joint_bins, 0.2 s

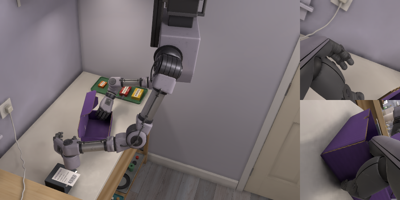R joints -7 -6 91 45 -68 -118, 389 -92 18, 46 16 -87, -10 99 12, 4, tips 15 34 124, 21 53 124, 5 53 125, -11 54 122, -30 55 109. L joints 14 19 67 93 -66 -14, 514 203 147, -14 -91 -38, -99 15 0, 56, tips 15 -12 124, 24 -83 125, 5 -83 125, -14 -82 122, -36 -83 110. Torso joints 679. Base. Camera 112 1337 1380, -1 -77 -64, -100 -5 7

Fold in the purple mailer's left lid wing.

128 128 128 128 128 128 0 128 128 128 128 128 128 128 128 128 128 128 128 128 128 128 127 123 133 122 128 131 150 128 128 128 128 128 128 128 128 128 128 128 128 128 128 128 128 128 128 128
